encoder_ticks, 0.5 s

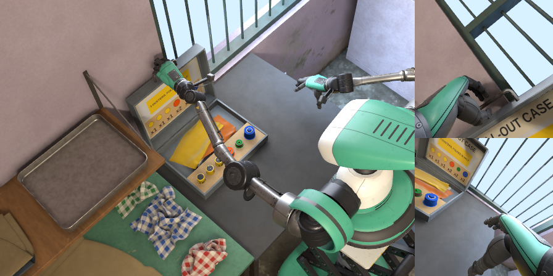R joints 86 90 -88 134 -136 50 -119, 470 -282 165, 17 6 -98, 99 1 17, 96, tips 15 -12 123, 21 105 124, 4 107 125, -13 107 122, -28 104 102. L joints 87 6 -46 37 -6 -22 52, 873 107 373, 79 -5 -61, -61 3 -80, 23, tips 15 -27 124, 24 -66 126, 6 -66 125, -10 -40 66, -21 -39 59. Torso joints 218. Base. Camera -221 751 1751, 45 -33 -83, -70 -71 -10
3022,3077,1048,3572,502,2612,696,96,15,-12,123,21,105,124,4,107,125,-13,107,122,-28,104,102,3036,2114,1521,2464,1980,1798,2639,23,15,-27,124,24,-66,126,6,-66,125,-10,-40,66,-21,-39,59,218,0,0,2048

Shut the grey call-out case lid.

3022,3077,1048,3572,502,2612,696,96,15,-12,123,22,106,124,4,107,125,-12,106,122,-28,105,102,3060,2079,1530,2374,1944,1845,2662,23,15,-28,124,24,-66,126,6,-65,125,-10,-40,66,-21,-39,59,218,0,0,2048
